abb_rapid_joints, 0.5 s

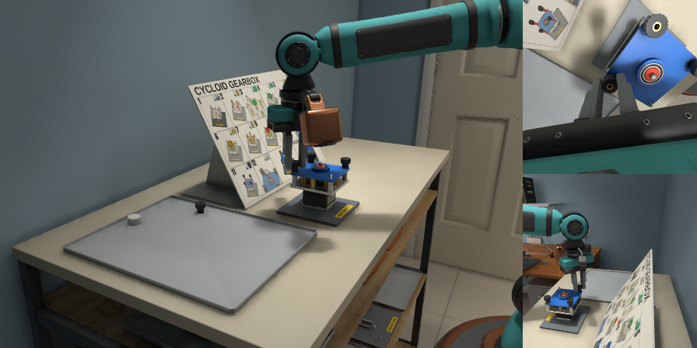R joints -37 -1 100 0 81 -111, 536 352 116, 0 0 -100, -54 -84 0, 20. Base. Camera -6 1088 399, 62 -72 -32, -76 -65 0
MoveAbsJ [-36.6,-0.5,99.7,-0.2,80.6,-110.8], vmax, fine, tool0;
g_MoveTo 20.4;
Set_base [0.0,0.0,0.0];

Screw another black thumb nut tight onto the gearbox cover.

MoveAbsJ [-36.6,-0.6,99.7,-0.3,80.5,-36.5], vmax, fine, tool0;
g_MoveTo 0.0;
